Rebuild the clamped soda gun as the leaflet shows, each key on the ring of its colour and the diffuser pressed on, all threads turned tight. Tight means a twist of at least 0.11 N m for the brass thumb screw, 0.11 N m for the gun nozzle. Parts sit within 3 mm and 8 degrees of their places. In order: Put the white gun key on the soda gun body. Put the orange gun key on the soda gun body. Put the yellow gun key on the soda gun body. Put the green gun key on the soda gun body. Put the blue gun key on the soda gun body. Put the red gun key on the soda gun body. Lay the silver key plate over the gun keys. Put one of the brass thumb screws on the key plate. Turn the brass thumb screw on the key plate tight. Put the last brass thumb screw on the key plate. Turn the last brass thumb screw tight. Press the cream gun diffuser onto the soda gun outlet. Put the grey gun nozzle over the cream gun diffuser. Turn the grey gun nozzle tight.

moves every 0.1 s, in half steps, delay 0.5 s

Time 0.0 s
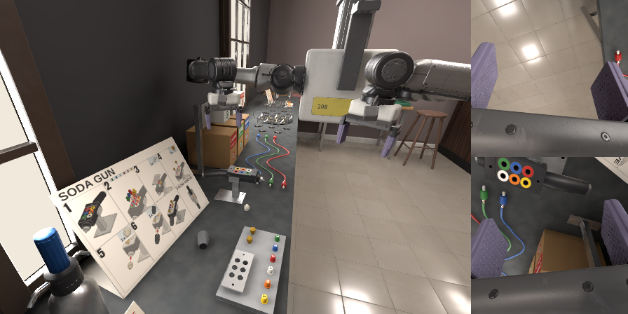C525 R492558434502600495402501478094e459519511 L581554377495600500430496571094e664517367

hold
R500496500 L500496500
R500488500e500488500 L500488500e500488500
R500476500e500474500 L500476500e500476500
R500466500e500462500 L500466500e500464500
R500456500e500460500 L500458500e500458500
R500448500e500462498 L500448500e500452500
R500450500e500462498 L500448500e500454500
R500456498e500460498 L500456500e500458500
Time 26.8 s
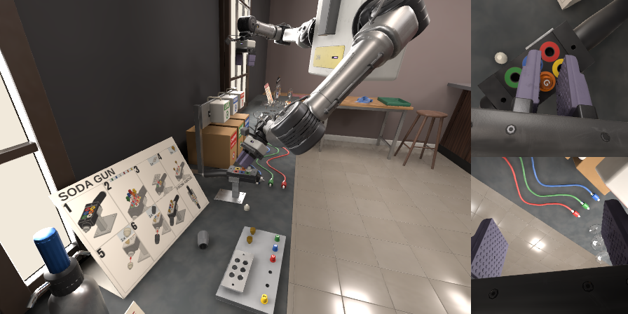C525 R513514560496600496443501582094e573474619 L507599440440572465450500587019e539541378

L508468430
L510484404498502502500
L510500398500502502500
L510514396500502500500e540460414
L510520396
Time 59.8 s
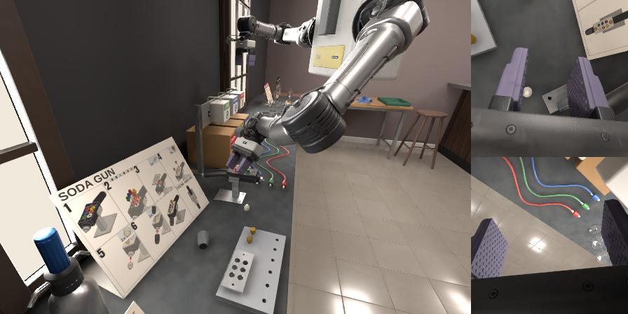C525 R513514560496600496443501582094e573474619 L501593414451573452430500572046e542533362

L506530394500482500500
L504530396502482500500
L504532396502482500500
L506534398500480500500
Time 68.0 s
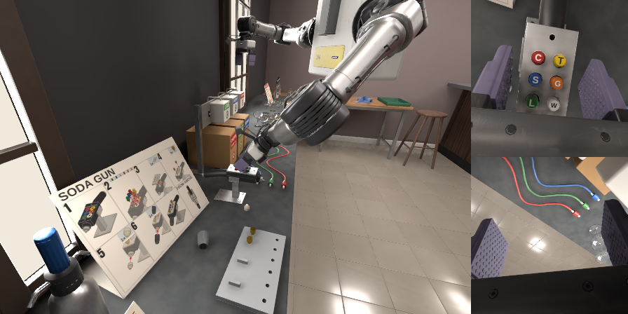C525 R513514560496600496443501582094e573474619 L506597439435575516524500597066e540528359

L518520418512422472500
L520538412520422476500
L520550410522422480500
L518554412524424482500
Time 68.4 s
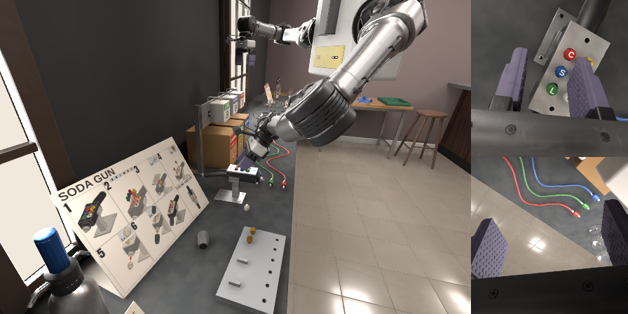C525 R513514560496600496443501582094e573474619 L508594430444583496489497599037e542527356

L516554414524426482500e550496462
L516552416524428484500
L514550430522434486500
L514550444520444488500
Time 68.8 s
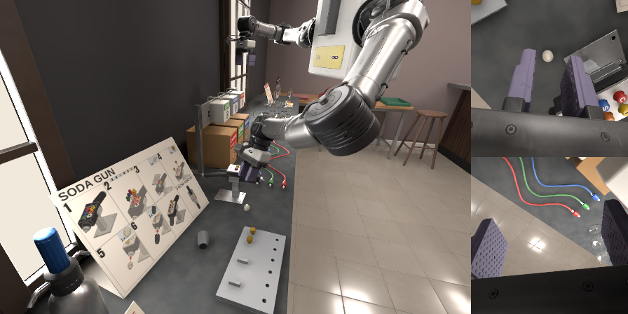C525 R513514560496600496443501582094e573474619 L512600411470593480435495575028e550529349

L508550464516454494500
L504550478514464498500
L502538492510476500500
L500524496504486500500
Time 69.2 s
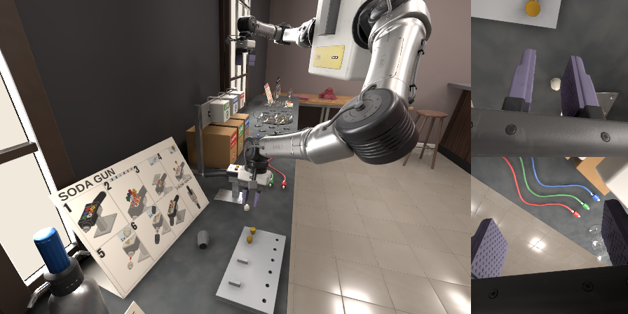C525 R513514560496600496443501582094e573474619 L515612393493599488404496527028e562529341

L500512498502494500500
hold
hold
hold
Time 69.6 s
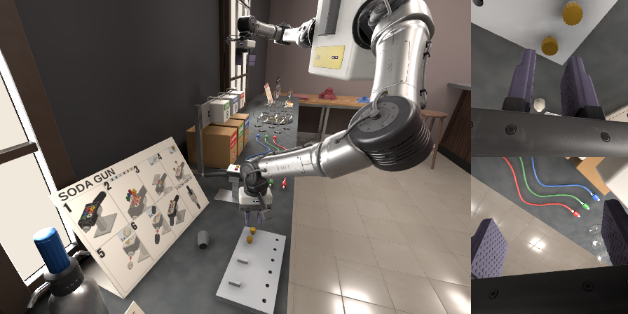C525 R513514560496600496443501582094e573474619 L517623386500600499400500495028e568532340

L498510502
L498520502
L500526502
L500524500
L500516500
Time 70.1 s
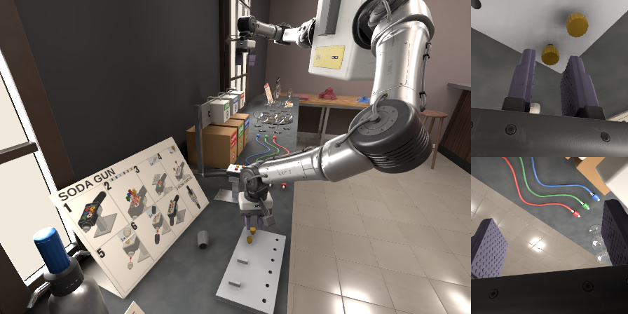C525 R513514560496600496443501582094e573474619 L517625385500600500400500490028e569533341

hold
hold
L500498498500500500482
hold
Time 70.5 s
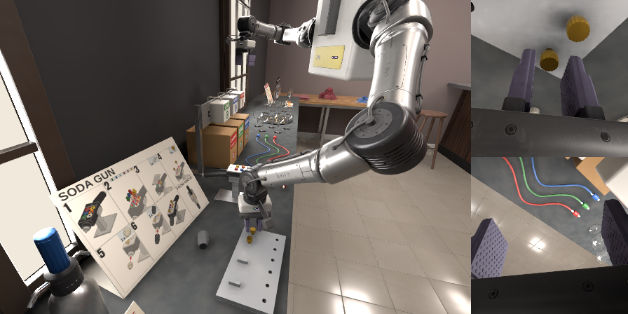C525 R513514560496600496443501582094e573474619 L517628386500600500400500490028e568535343

hold
hold
hold
hold
hold
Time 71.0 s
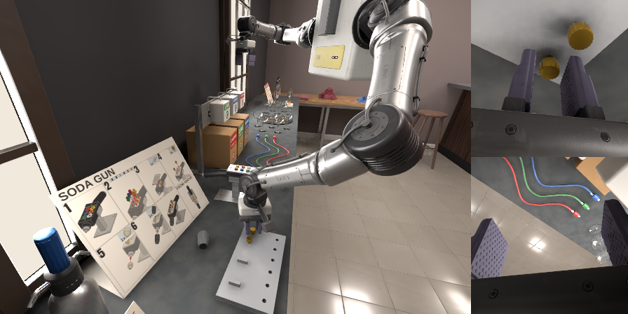C525 R513514560496600496443501582094e573474619 L517630385500600500400500491028e568536343

hold
hold
hold
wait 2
L500488500500494500500
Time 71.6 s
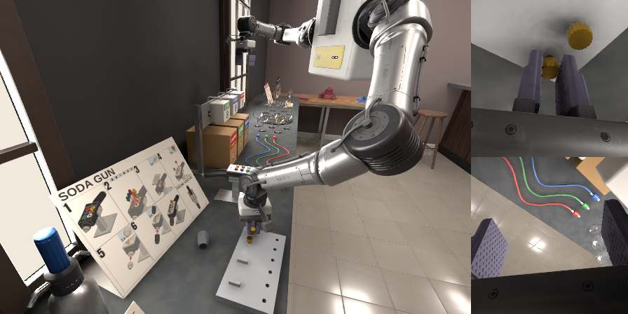C525 R513514560496600496443501582094e573474619 L517630385500600500400500490016e568536343

L500472500500486500500
L498452502500474500500
L498440508500462498500
L494444520500448498500
L490456532500434500500e494502504
L486462544500420500500
L482460550500408500500
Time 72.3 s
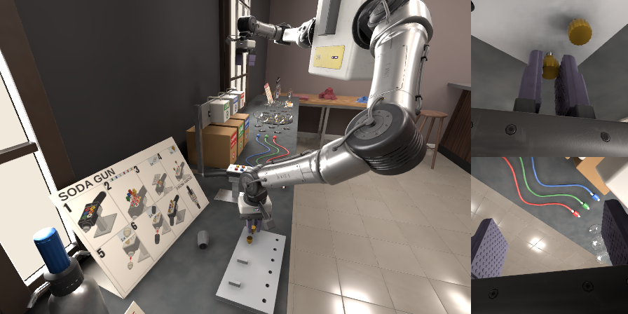C525 R513514560496600496443501582094e573474619 L517627385499600500401500485016e569535342

L482458554500402500500
L482456554500400500500
L482454554500398500500
L480454554500398500500
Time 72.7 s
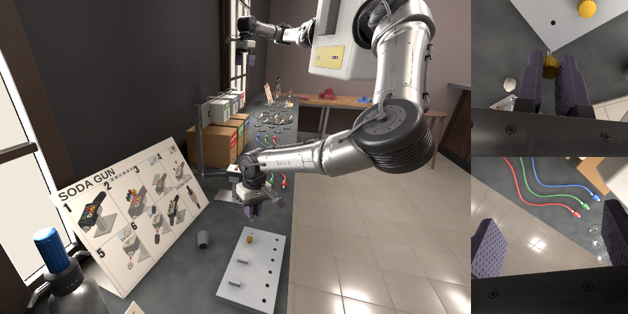C525 R513514560496600496443501582094e573474619 L516616390500600500414500449016e569533340

L482456556500398500500e484530540
L482456556500398500500e482530546
L480454554500398500500e484534552
L482458556500398500500e486536558
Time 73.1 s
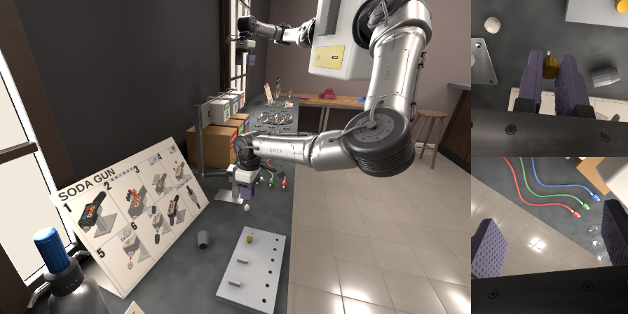C525 R513514560496600496443501582094e573474619 L512606401500600500470500405016e568538346

L480468560500398500500
L478478564500398500500
L478490566500400500500
L478498566500404502500
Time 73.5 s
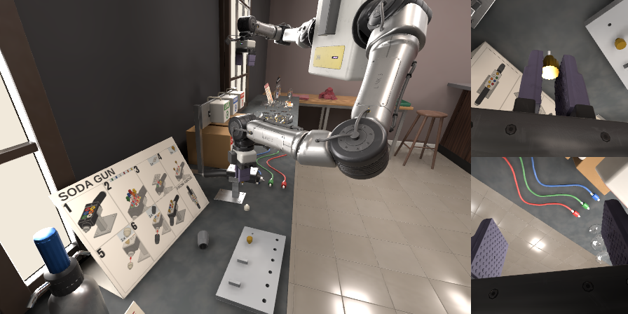C525 R513514560496600496443501582094e573474619 L508596413500600500545500411016e565545355

L480500560500416502500e492528582
L482502552500428500500e494518570
L488514536500442500500e502516556
L494526524500454500500e510514540
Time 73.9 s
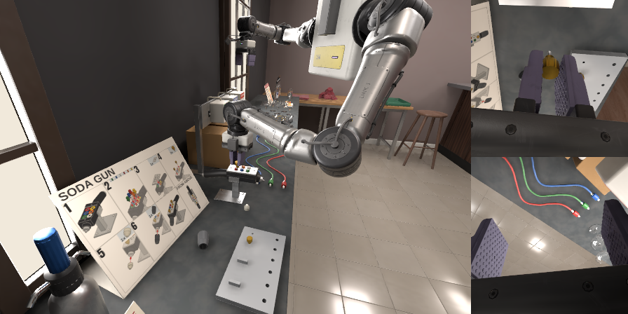C525 R513514560496600496443501582094e573474619 L503589426501600500595499468016e561554370

L498530510500470500500
L498526502500482502500
hold
L500504500500498500500
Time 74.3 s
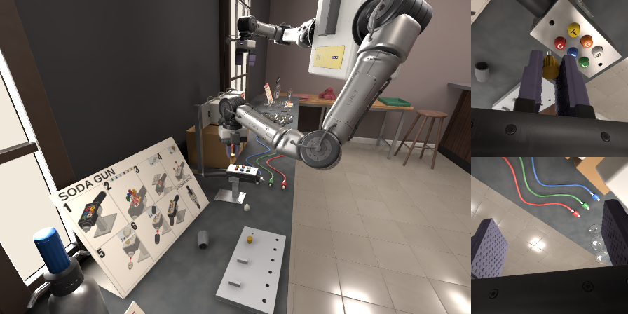C525 R513514560496600496443501582094e573474619 L499589439500600500595500532016e560561389

hold
hold
hold
L500504500
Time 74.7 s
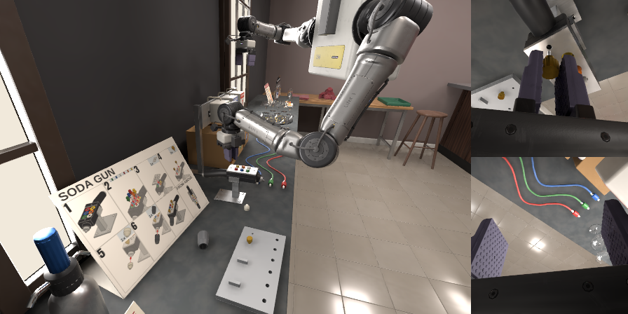C525 R513514560496600496443501582094e573474619 L498595442500600500583500555016e563563395

L502508498
L502512498
L500512500
L500510500
L500510500
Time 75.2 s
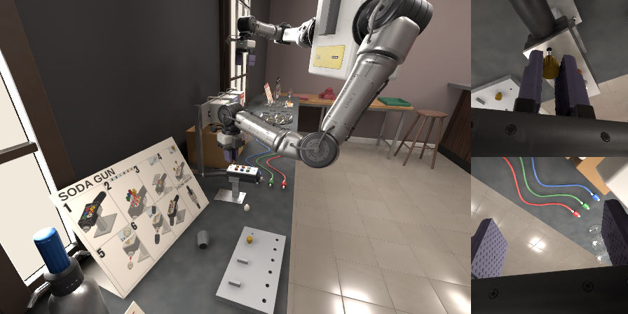C525 R513514560496600496443501582094e573474619 L498595442500600500583500556016e563563395

L500508500
hold
hold
L500500500500546500500
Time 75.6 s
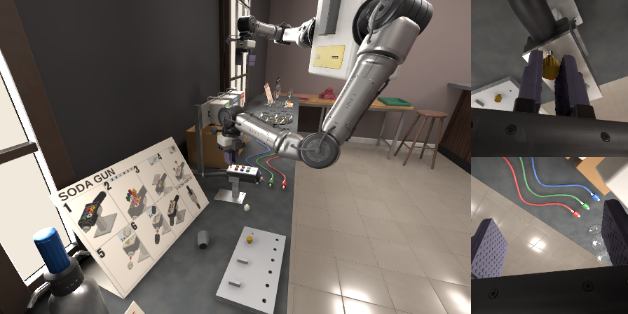C525 R513514560496600496443501582094e573474619 L498597442500600500583500556016e563564395

L500500500500590500500e470476458
L500500500500606500500
L500500502500606500500
L500500502500606500500e464468460
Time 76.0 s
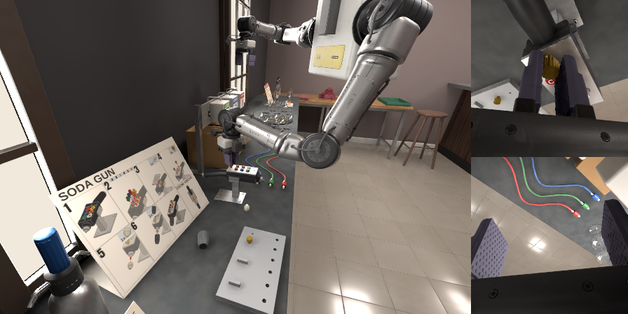C525 R513514560496600496443501582094e573474619 L498599442500600500583500556016e564564395

L500500502500608500500
L500500502500608500500
L500500500500606500500
L500500500500606500500
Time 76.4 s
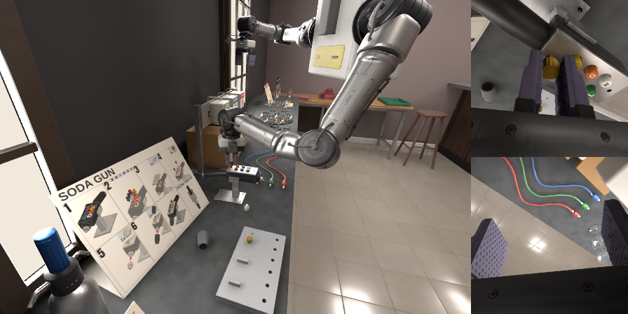C525 R513514560496600496443501582094e573474619 L498599442500600500600500506016e559560388

L500500500500606500500e468464476
L500500500500606500500
L500500500500608500500
L502500500500608500500
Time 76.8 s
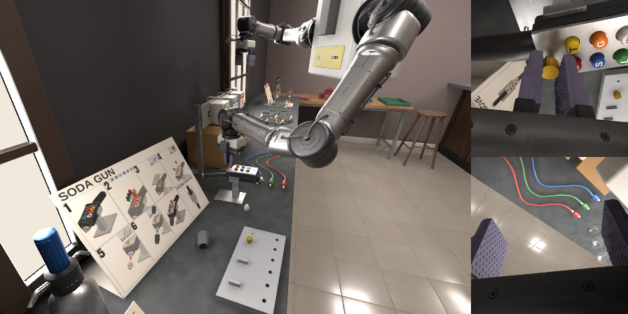C525 R513514560496600496443501582094e573474619 L498599442500600500572500431016e551553381

L502500500500606500500
L500500500500606500500e472464488
L500500500500606500500
L500500500500608500500
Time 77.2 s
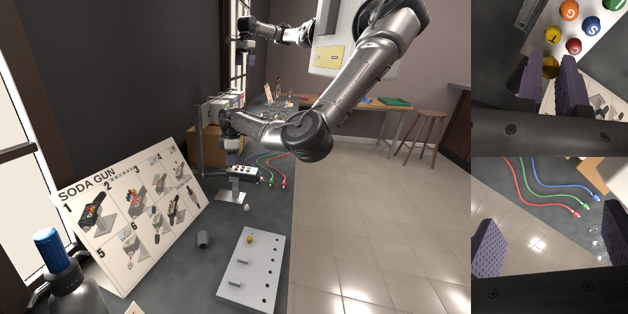C525 R513514560496600496443501582094e573475619 L498599442500600500500500400016e545545376

L500500500500608500500
L500500500500606500500
L500500498500606500500
L500500498500606500500e476464500
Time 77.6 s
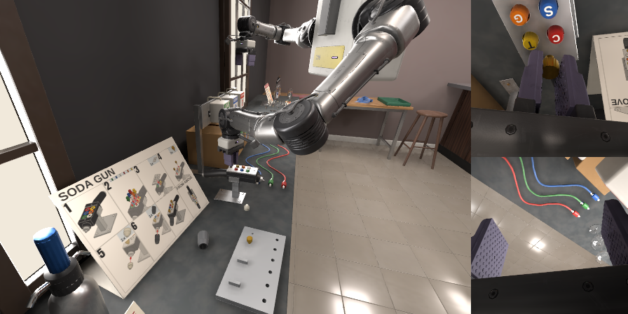C525 R513514560496600496443501582094e573475619 L498599442500600500427500431016e539538373

L500500498498608500500
L500500500498608502500
L500500500500606500500
L500500500500606500500
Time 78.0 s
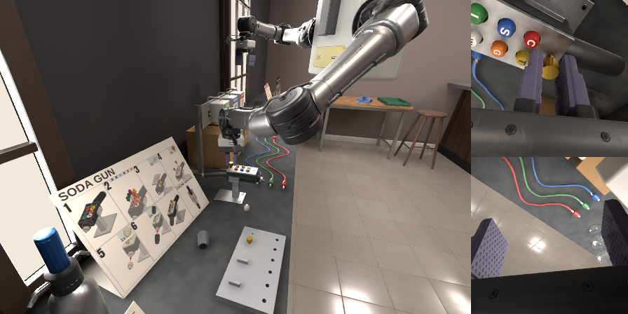C525 R513514560496600496443501582094e573475619 L498599442500600500400500506016e534532372

L500500500500608500500
L500500500500608500500
L500500500500600500510
L500500500500562500506
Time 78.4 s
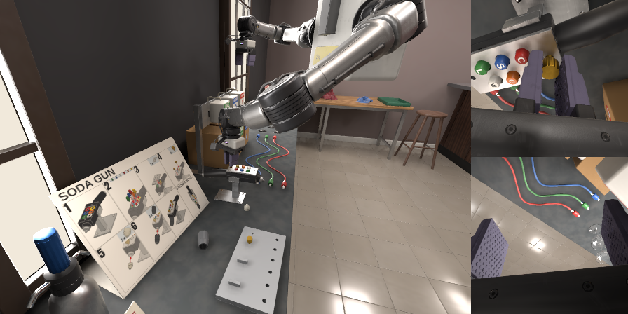C525 R513514560496600496443501582094e573474619 L498599442500600500436500577016e529524372

hold
hold
L500500500500500500500
hold
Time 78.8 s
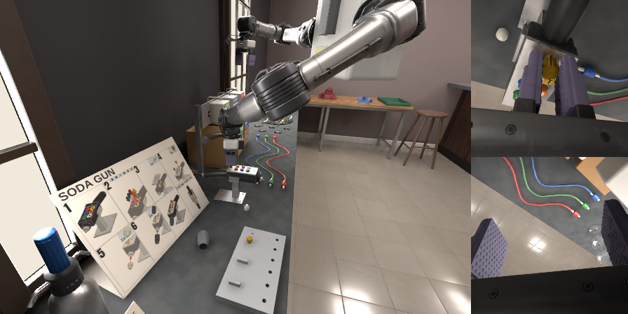C525 R513514560496600496443501582094e573474619 L498599442500600500512500599016e526519373

L500500500500492500500
L500500500500454500500e502506500
L500500500500414500500
L500500500500396500500
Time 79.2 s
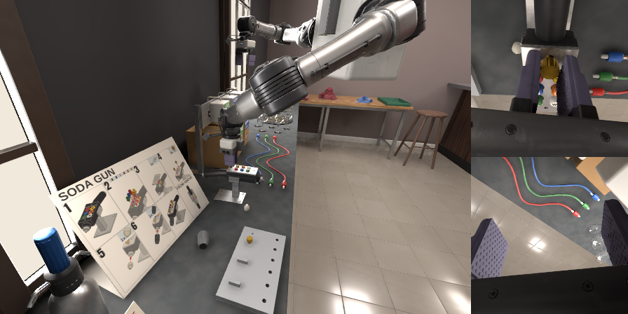C525 R513514560496600496443501582094e573474619 L498599442500600500539500592022e525517374

L500500500500394500500
L500500500500392500500
L500500500500392500500
L500500500500392500500
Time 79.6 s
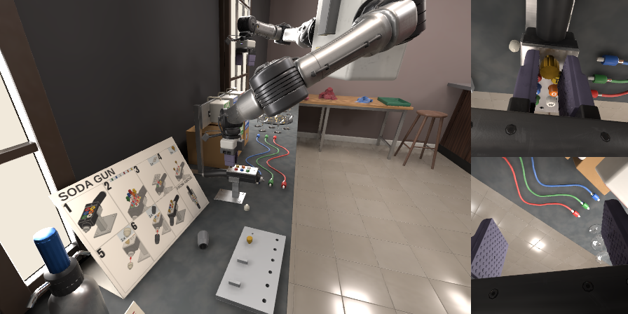C525 R513514560496600496443501582094e573474619 L498599442500600500525500597022e525517374

L500500500498392500500e518526500
L500500500498394500500
L498500500500394502500
L500502500500392502500
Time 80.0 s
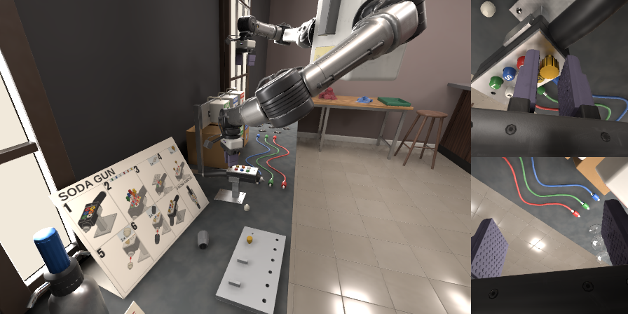C525 R513514560496600496443501582094e573474619 L498599442500600500447500585022e529524372

L502500500500392500500
L500500502500394500500e520528506
L500500502500394500500
L500500500500392500500
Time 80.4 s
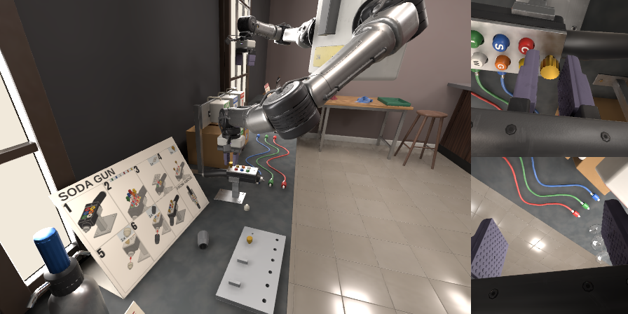C525 R513514560496600496443501582094e573474619 L498599442500600500402500520022e533530372

L500502500500392500500
L500502500500392502500e524528510
L500500500500394502500
L500498500500394500500
